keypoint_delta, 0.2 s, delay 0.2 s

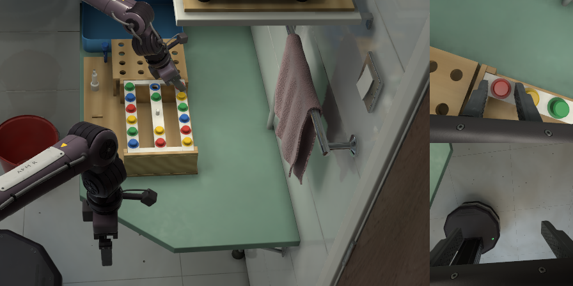R -107 1254 799, 0 100 0, 10 0 -99, 110. L 33 1463 1481, 46 87 19, 36 1 -93, 36. Base. Camera 2317, 7 76 65, 100 -9 0

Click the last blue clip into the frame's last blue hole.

R501500500 L493484502503499497499499505 B500500500
